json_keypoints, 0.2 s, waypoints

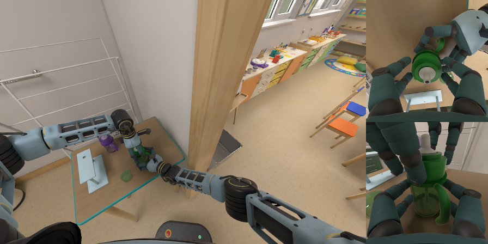R 439 262 48, 45 88 -14, 89 -45 0, 54, tips 19 -36 131, 19 35 131, -19 35 131, -19 -36 131. L 441 268 107, 0 0 -100, -89 -45 0, 60, tips 19 38 130, 19 -38 131, -19 -38 131, -19 38 131. Base. Camera 133 9 679, 67 5 -74, 8 -100 0
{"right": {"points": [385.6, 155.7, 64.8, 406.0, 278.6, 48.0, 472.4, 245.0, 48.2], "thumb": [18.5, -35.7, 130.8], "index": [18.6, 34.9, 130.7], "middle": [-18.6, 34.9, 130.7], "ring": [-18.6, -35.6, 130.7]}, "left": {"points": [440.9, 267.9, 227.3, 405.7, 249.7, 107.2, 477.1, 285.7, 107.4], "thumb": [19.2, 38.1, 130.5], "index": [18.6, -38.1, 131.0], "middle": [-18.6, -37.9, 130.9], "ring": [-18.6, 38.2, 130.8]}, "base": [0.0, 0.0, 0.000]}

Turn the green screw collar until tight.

{"right": {"points": [384.2, 156.2, 64.7, 412.2, 275.4, 47.8, 465.1, 248.2, 47.9], "thumb": [18.5, -16.2, 126.8], "index": [17.6, 2.9, 121.7], "middle": [-19.6, 2.9, 121.6], "ring": [-19.6, -2.7, 119.9]}, "left": {"points": [440.1, 267.7, 235.0, 404.5, 249.3, 114.9, 476.7, 285.8, 115.1], "thumb": [19.2, 38.4, 130.5], "index": [18.6, -38.8, 131.0], "middle": [-18.6, -38.6, 130.9], "ring": [-18.6, 38.8, 130.8]}, "base": [-0.3, 0.0, 0.000]}
